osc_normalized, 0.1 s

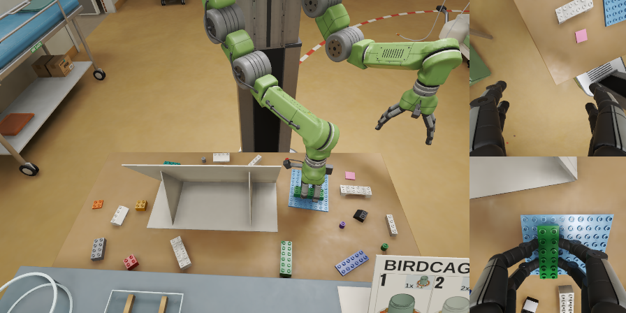R 506 46 35, 0 0 -100, -96 27 0, 25, tips 18 -19 146, 18 22 146, -18 21 146, -18 -20 146. L 397 368 162, 0 0 -100, -59 -80 0, 126, tips 18 74 147, 18 -74 147, -18 -74 147, -18 74 147. Base. Camera 1034 -189 802, -68 0 -73, 8 99 -7

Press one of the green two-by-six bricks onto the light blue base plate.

[0.001, 0.004, -0.005, 0.000, 0.000, 0.000, 0.84, 0.000, 0.000, 0.000, 0.000, 0.000, 0.000, 0.000, 0.000, 0.000, 0.000, 0.000, 0.000, 0.000, 0.000, 0.000, 0.000, 0.000, 0.000, -1.00, 0.000, 0.000, 0.000, 0.000, 0.000, 0.000, 0.000, 0.000, 0.000, 0.000, 0.000, 0.000, 0.000, 0.000, 0.000]
